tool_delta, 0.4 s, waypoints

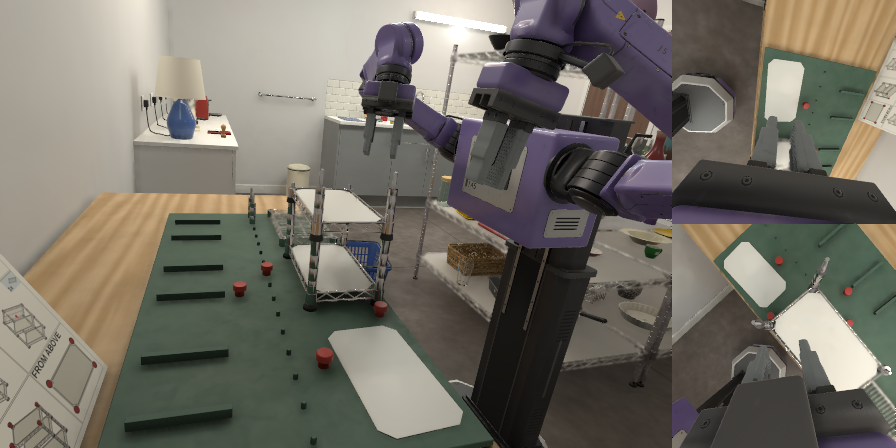R 94 101 771, -9 92 -38, -97 0 23, 40. L 196 84 495, -20 98 -6, -94 -21 -27, 20. Base. Camera 407, 3 32 95, 100 -10 0

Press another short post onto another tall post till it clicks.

R399626494501485500500 L500500500500500500500 B500500500
